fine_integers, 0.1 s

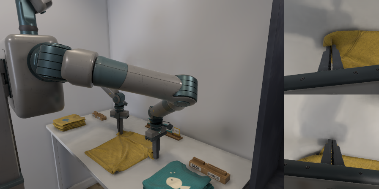R 548 -215 15, 0 0 -100, -100 -7 1, 3. L 580 177 20, 0 0 -100, 50 -87 0, 6. Base. Camera -114 -859 582, 64 73 -22, 75 -66 -2
54828,-21515,1526,22982,-21358,-44,296,58020,17739,1990,-30314,-8142,6,576,0,0,0

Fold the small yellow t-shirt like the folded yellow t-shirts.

55208,-22149,2281,22746,-21608,73,130,58012,17737,2006,-30307,-8141,2,698,0,13,-1
